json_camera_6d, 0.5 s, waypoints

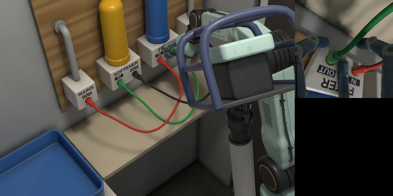R 115 -144 1642, -25 41 87, -72 52 -46, 50, tips 0 -37 145, 27 16 144, -27 16 144. Camera 1276, -6 -69 -72
{"arm": {"position": [0.115, -0.144, 1.642], "rotation": [0.647, 0.745, -0.164, -0.719, 0.524, -0.457], "gripper": 0.050, "thumb": [0.000, -0.037, 0.145], "index": [0.027, 0.016, 0.144], "middle": [-0.027, 0.016, 0.144]}}

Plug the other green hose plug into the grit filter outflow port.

{"arm": {"position": [0.120, -0.159, 1.612], "rotation": [0.646, 0.746, -0.163, -0.719, 0.524, -0.457], "gripper": 0.072, "thumb": [0.000, -0.043, 0.146], "index": [0.038, 0.022, 0.145], "middle": [-0.040, 0.023, 0.146]}}
